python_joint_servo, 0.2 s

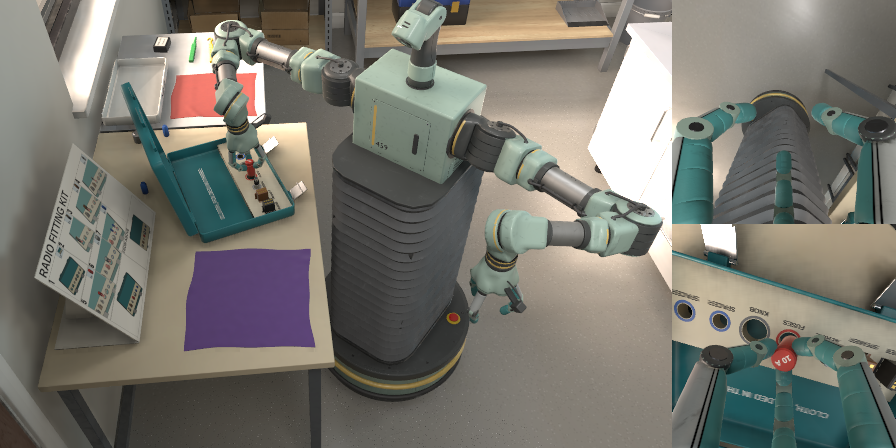R joints 85 92 -89 140 -125 117 142, 226 -402 71, -18 -2 -98, 67 73 -14, 19, tips 0 -17 145, 16 9 145, -16 9 146. L joints 110 77 -95 124 -121 124 -2, 354 386 174, 0 0 -100, 100 -10 0, 64, tips 0 40 147, 34 -20 147, -34 -20 147. Torso joints 295. Base. Camera 1180 569 1259, -56 -39 -73, -59 81 2
right.servo_j([1.491, 1.607, -1.560, 2.435, -2.180, 2.037, 2.477])
right.gripper.move(0.019)
right.move_thumb(0.000, -0.017, 0.145)
right.move_index(0.016, 0.009, 0.145)
right.move_middle(-0.016, 0.009, 0.146)
left.servo_j([1.927, 1.348, -1.652, 2.157, -2.116, 2.171, -0.031])
left.gripper.move(0.064)
left.move_thumb(0.000, 0.040, 0.147)
left.move_index(0.034, -0.020, 0.147)
left.move_middle(-0.034, -0.020, 0.147)
torso.move(0.295)
base.move(0.000, 0.000, 0.000)

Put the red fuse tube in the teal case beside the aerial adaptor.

right.servo_j([1.476, 1.613, -1.574, 2.439, -2.183, 1.995, 2.498])
right.gripper.move(0.004)
right.move_thumb(0.000, -0.007, 0.140)
right.move_index(0.002, 0.001, 0.138)
right.move_middle(0.000, 0.002, 0.138)
left.servo_j([1.927, 1.347, -1.653, 2.155, -2.116, 2.170, -0.031])
left.move_index(0.035, -0.020, 0.147)
left.move_middle(-0.035, -0.020, 0.147)
